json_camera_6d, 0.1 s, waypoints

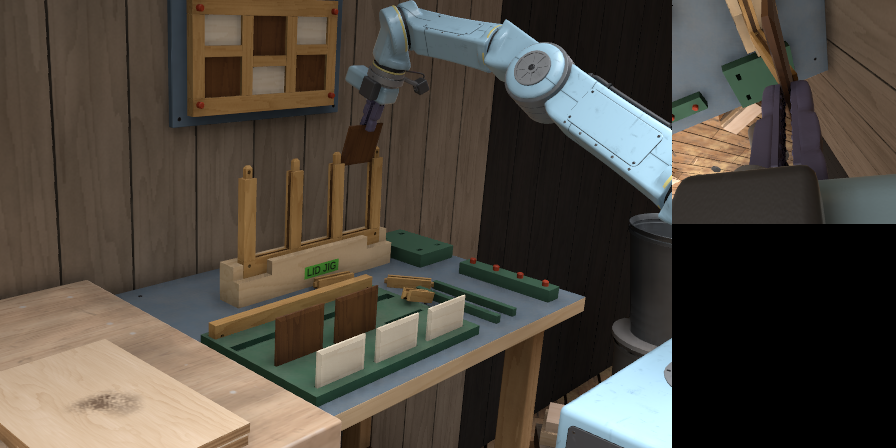R 64 -192 1503, -29 82 49, -65 -54 53, 5. Base. Camera 511, 5 -96 -28
{"arm": {"position": [0.064, -0.192, 1.503], "rotation": [-0.704, 0.164, -0.691, -0.650, -0.542, 0.533], "gripper": 0.005}, "base": [0.000, 0.000, 0.000]}

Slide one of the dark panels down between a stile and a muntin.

{"arm": {"position": [0.050, -0.197, 1.515], "rotation": [-0.705, 0.162, -0.691, -0.616, -0.624, 0.482], "gripper": 0.000}, "base": [0.000, 0.001, 0.000]}
